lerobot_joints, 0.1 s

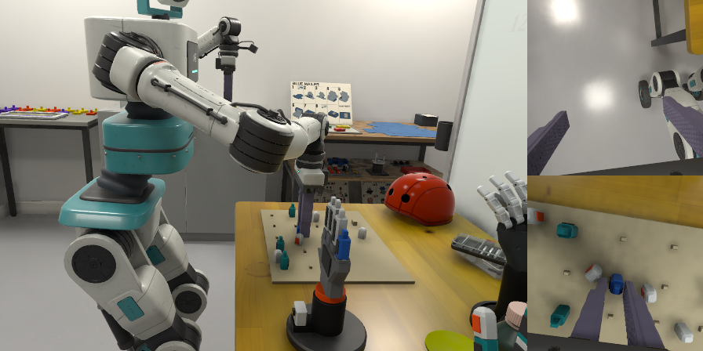R joints 67 33 -83 102 -110 88 66, 430 -124 33, 0 0 -100, -2 100 0, 23. L joints 107 102 -74 139 -66 113 -138, 220 381 275, 0 0 -100, 0 -100 0, 128. Torso joints 331. Base. Camera 265 -973 432, 7 95 -29, 100 -5 5
{"right_j1.pos": 66.8, "right_j2.pos": 33.3, "right_j3.pos": -83.3, "right_j4.pos": 101.7, "right_j5.pos": -110.0, "right_j6.pos": 87.6, "right_j7.pos": 66.2, "right_grip.pos": 18, "left_j1.pos": 107.2, "left_j2.pos": 102.0, "left_j3.pos": -74.2, "left_j4.pos": 139.4, "left_j5.pos": -66.3, "left_j6.pos": 113.4, "left_j7.pos": -138.1, "left_grip.pos": 100, "t1.pos": 330.7, "forward.pos": 0.0, "left.pos": 0.0, "turn_left.pos": 0.0}

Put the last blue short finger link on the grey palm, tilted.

{"right_j1.pos": 66.6, "right_j2.pos": 33.3, "right_j3.pos": -83.4, "right_j4.pos": 101.5, "right_j5.pos": -110.2, "right_j6.pos": 87.4, "right_j7.pos": 66.6, "right_grip.pos": 0, "left_j1.pos": 107.2, "left_j2.pos": 102.0, "left_j3.pos": -74.2, "left_j4.pos": 139.4, "left_j5.pos": -66.3, "left_j6.pos": 113.4, "left_j7.pos": -138.1, "left_grip.pos": 100, "t1.pos": 330.7, "forward.pos": -0.2, "left.pos": 0.0, "turn_left.pos": 0.0}
